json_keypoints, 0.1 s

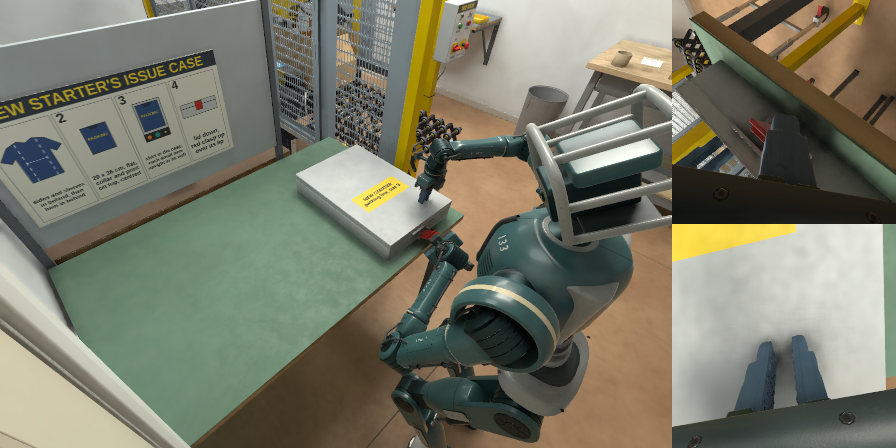R 447 -276 92, 9 -1 -100, -11 -99 0, 16. L 327 -168 39, 50 -65 -57, 31 75 -58, 0. Base. Camera 74 671 907, 45 -55 -70, -76 -65 2
{"right": {"points": [436.1, -274.5, 211.7, 448.6, -258.1, 92.1, 444.6, -293.9, 92.2]}, "left": {"points": [266.5, -89.9, 107.9, 330.2, -160.1, 33.5, 323.9, -175.1, 45.1]}, "base": [0.0, 0.0, 0.000]}

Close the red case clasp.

{"right": {"points": [436.4, -274.2, 204.8, 448.7, -257.9, 85.1, 444.7, -293.9, 85.3]}, "left": {"points": [267.9, -89.8, 112.9, 331.6, -159.8, 38.4, 325.3, -175.1, 50.2]}}
